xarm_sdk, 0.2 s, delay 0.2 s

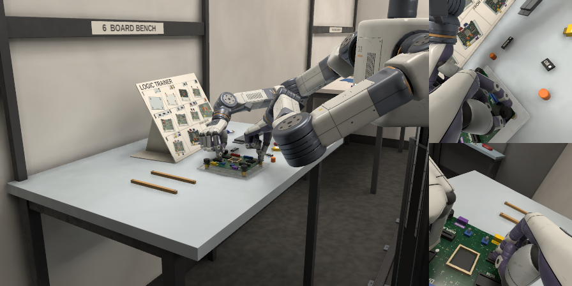R 526 -166 34, -7 37 -93, 54 80 28, 0, tips 21 44 80, 18 42 122, 6 43 75, -10 40 66, -22 39 60. L 388 -168 38, 0 0 -100, -66 75 0, 0, tips 3 -36 125, 28 -56 125, 7 -45 69, -10 -42 62, -21 -40 56. Base. Camera 573 1092 433, -3 -96 -27, -100 3 0
right.set_servo_cartesian([525.6, -165.8, 33.6, 163.3, -14.4, 150.4])
right.set_gripper_position(0)
right.move_thumb(20.8, 44.3, 80.1)
right.move_index(18.2, 42.5, 122.0)
right.move_middle(5.8, 43.2, 74.5)
right.move_ring(-10.0, 39.9, 65.9)
right.move_little(-22.4, 38.9, 59.8)
left.set_servo_cartesian([387.8, -167.8, 38.4, 180.0, -0.1, -138.4])
left.set_gripper_position(0)
left.move_thumb(3.4, -35.9, 124.6)
left.move_index(28.0, -56.3, 125.4)
left.move_middle(6.5, -44.6, 69.1)
left.move_ring(-10.3, -42.3, 62.4)
left.move_little(-21.5, -40.4, 56.4)
base.move(0.0, 0.0, 0.0)

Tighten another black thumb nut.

right.set_servo_cartesian([523.0, -168.6, 17.2, 164.3, -14.6, 150.3])
right.move_thumb(21.6, 44.2, 80.7)
right.move_index(18.1, 39.5, 121.1)
right.move_middle(5.8, 43.2, 74.4)
right.move_ring(-9.9, 40.2, 66.6)
right.move_little(-22.3, 39.2, 59.8)
left.set_servo_cartesian([390.1, -168.4, 36.7, 179.8, -0.1, -138.4])
left.set_gripper_position(114)
left.move_thumb(12.7, -26.4, 124.6)
left.move_index(19.2, -65.3, 125.3)
left.move_middle(6.5, -44.7, 68.5)
left.move_ring(-10.3, -42.2, 62.5)
left.move_little(-21.4, -40.5, 56.0)
